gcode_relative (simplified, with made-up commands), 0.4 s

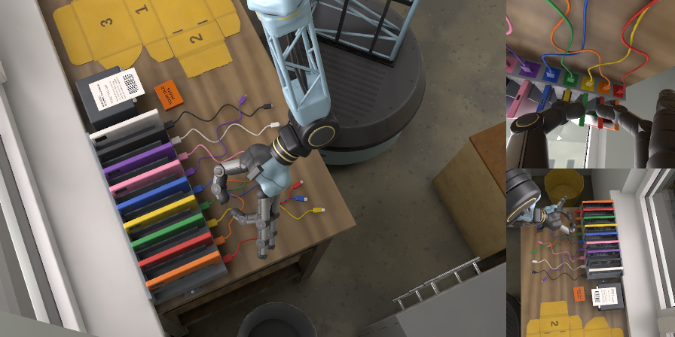R 774 -72 831, 65 -40 -64, 46 88 -9, 17, tips 0 -22 158, 30 118 163, 0 19 160, -30 125 156. Camera 1074 108 2052, -31 -13 -94, -38 92 0

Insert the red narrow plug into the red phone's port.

G91 G1 X-22.4 Y18.0 Z17.8 A-14.0 B-4.7 C26.1 S15.4
M100 (thumb) 0.0 1.1 -0.5
M100 (index) 0.0 7.1 -6.4
M100 (middle) 0.0 -1.8 -0.8
